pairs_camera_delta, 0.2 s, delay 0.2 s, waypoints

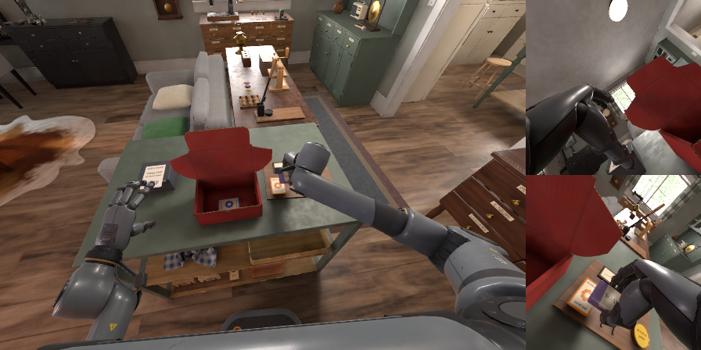R 98 1 708, -2 63 78, -12 -77 63, 43, tips 17 15 124, 26 75 125, 6 75 125, -15 74 121. L -315 83 528, 6 -27 96, -4 96 27, 96, tips 17 13 122, 29 -106 123, 6 -107 125, -18 -107 121. Base. Head -4 50. Camera 650, 0 -64 -77

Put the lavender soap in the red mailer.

R: position x=-82 y=+31 z=-39 rotation rx=-0.4 ry=+0.9 rz=+1.1 grip=-14 thumb thumb_x=+1 thumb_y=+16 thumb_z=-2 index index_x=-1 index_y=-9 index_z=-2 middle middle_x=+0 middle_y=-5 middle_z=-1 ring ring_x=+0 ring_y=-2 ring_z=+0 | L: position x=+0 y=+0 z=+0 rotation rx=+0.4 ry=-0.6 rz=+0.5 thumb thumb_x=+0 thumb_y=+0 thumb_z=+0 middle middle_x=+0 middle_y=+0 middle_z=+0 | base forward=+0 left=+0 turn_left=+0.0 | head pan=-0.7 tilt=+0.1
